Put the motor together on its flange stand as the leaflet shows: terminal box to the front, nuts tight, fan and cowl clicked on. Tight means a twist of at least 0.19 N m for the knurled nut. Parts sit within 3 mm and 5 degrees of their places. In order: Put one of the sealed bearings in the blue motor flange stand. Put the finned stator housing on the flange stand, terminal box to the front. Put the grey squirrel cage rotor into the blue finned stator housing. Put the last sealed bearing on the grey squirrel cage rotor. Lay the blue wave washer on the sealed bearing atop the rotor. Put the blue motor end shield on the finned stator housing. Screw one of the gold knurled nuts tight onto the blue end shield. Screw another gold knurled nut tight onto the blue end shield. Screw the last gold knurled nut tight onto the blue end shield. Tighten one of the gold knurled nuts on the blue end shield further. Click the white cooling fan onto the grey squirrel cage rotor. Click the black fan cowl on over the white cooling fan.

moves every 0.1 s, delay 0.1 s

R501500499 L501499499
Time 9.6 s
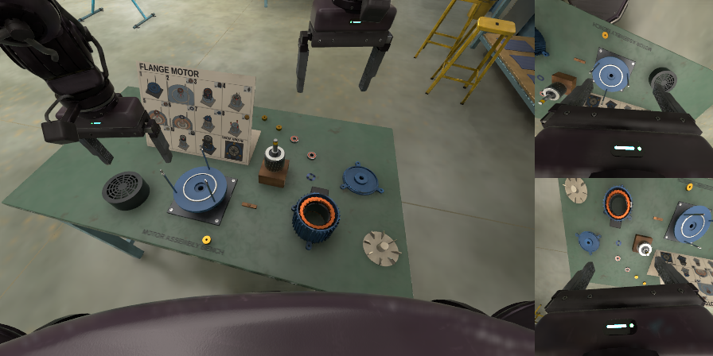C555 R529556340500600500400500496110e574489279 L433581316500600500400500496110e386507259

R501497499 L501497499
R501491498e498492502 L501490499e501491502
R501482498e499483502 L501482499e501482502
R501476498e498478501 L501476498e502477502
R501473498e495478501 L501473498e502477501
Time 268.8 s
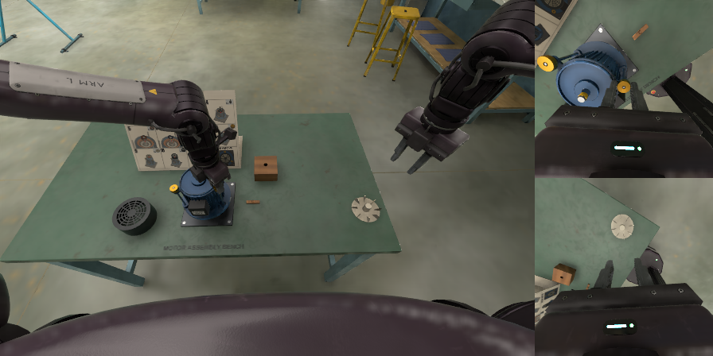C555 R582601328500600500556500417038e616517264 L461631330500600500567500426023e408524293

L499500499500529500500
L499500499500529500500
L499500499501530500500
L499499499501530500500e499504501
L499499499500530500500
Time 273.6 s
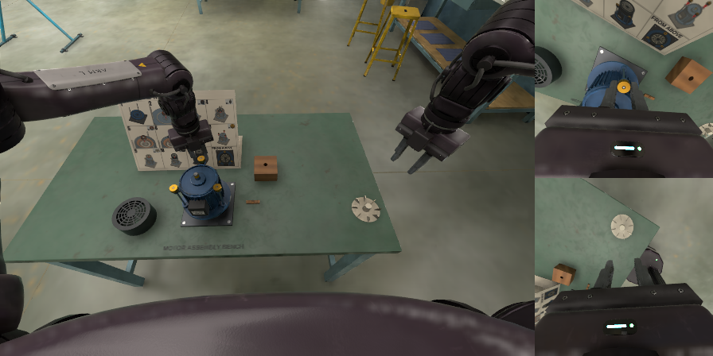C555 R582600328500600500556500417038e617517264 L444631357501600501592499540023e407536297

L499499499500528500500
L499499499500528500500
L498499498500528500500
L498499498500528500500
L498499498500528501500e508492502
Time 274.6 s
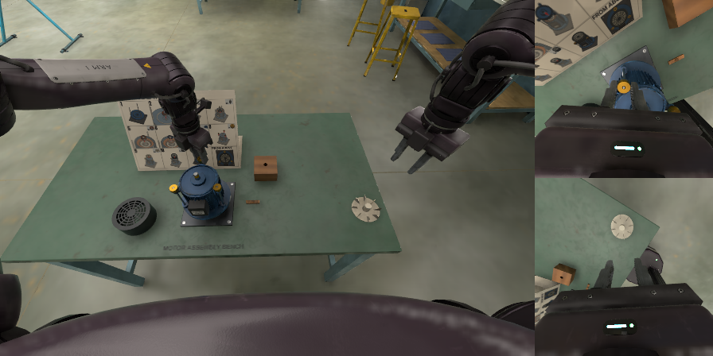C555 R582600328500600500556500417038e616517264 L444631358500600500581500441024e410531297

L498500499500529500500
L499500499500529500500e504501502
L499499499500529500500e502504502
L499500499500529500500
L499500499501529500500
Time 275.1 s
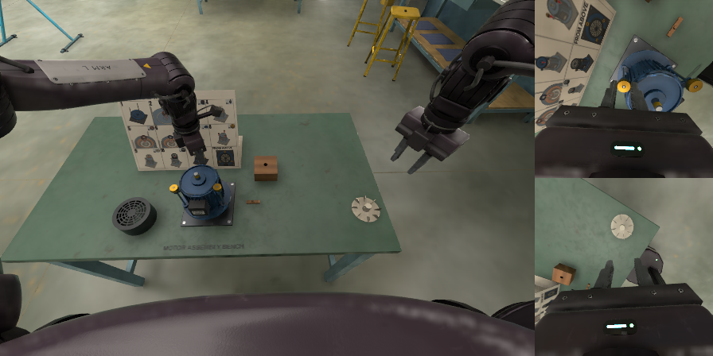C555 R582600328500600500556500417038e616517264 L444631357500600500540500408024e410531297

L499499499501528500515e503502502
L499499499500521500511
L499499499500513500500
hold
hold
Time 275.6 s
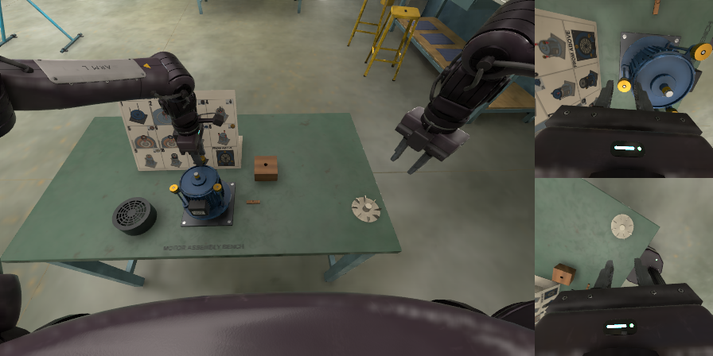C555 R582600328500600500556500417038e617517264 L444631358500600500499500400039e411531297

hold
hold
hold
R500506500500500500497 L500493499
R501516500 L499484498
R503529501500501500507 L495475494500495500500
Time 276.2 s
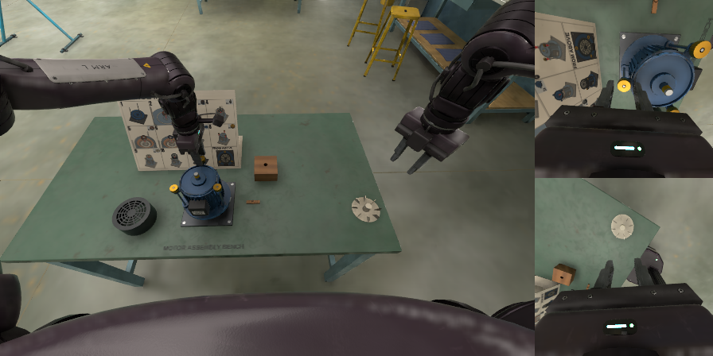C555 R582602329500600500556500417038e617517264 L444630358500600500498500400035e411530297

R504540503501502500500e504523512 L489470489500488500500
R505547504e506533513 L483474483500477500500
R506550504501501500500e503533514 L479481479500467500500
R505551504501502500500e501534514 L476485476500463499500
R504551504e499534514 L474485475500463499500
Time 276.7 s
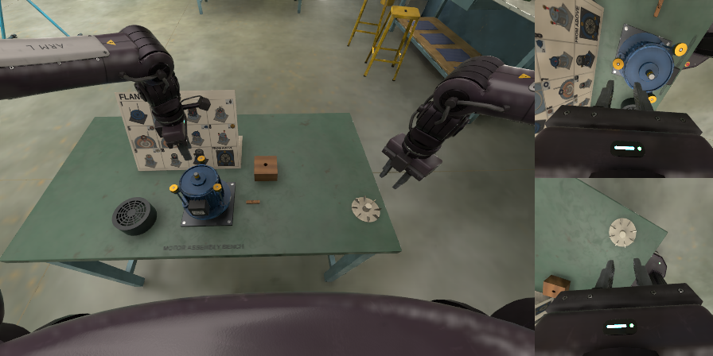C555 R585624331500600500554500416035e619530270 L438617351500600501530501405035e401525289

R505551504500502500500e497529514 L474486475499464500500e479495479
R505548504e495526513 L475486475499463500500e482493479
R504540503501501500500 L475486476499463500500e482494477
R502530501 L475486475499463500500e483494476
R501518500 L475486475500463500500e483498475
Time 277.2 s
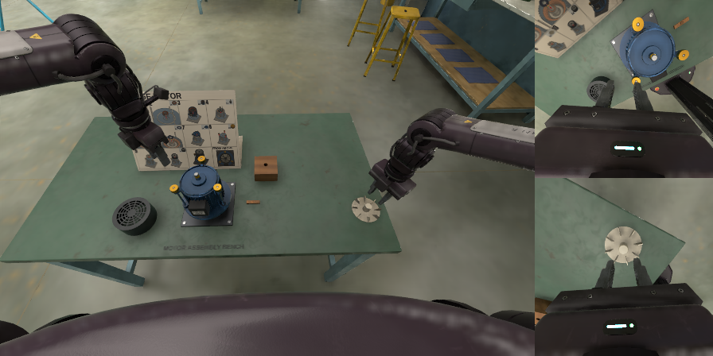C555 R588651333500600499551499414035e617545276 L424609338500600500585500447035e387523275

R500509500 L475486475500464500500e484499475
R499503499 L476487476499465500500e487498476
L478487478499468500500e489499478
R500500499 L484491484500476500500e492501484
L490494490500485500500e497499492
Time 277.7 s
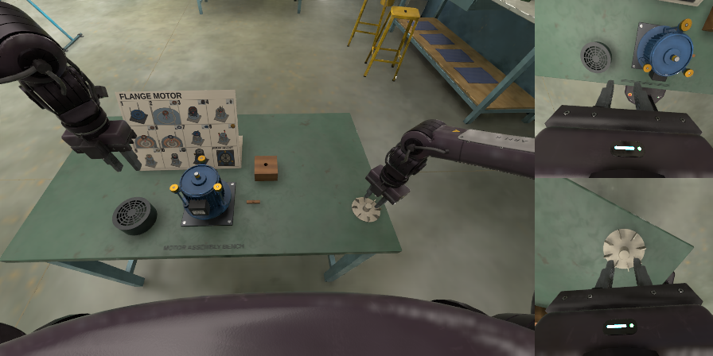C555 R588657334500600500551500414035e617547278 L411602326500600500599500512035e378522260

L495497495499493500500e500497498
hold
hold
R500499499
L500499498
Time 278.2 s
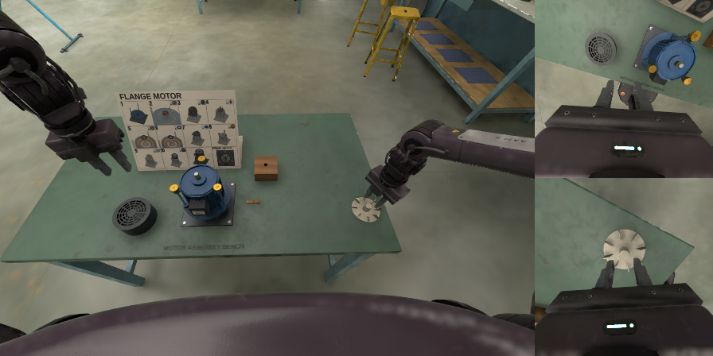C555 R588657334500600500551500414035e617547278 L409600323501600500597499526035e377522257

hold
hold
hold
R501499499 L501499499
hold
hold
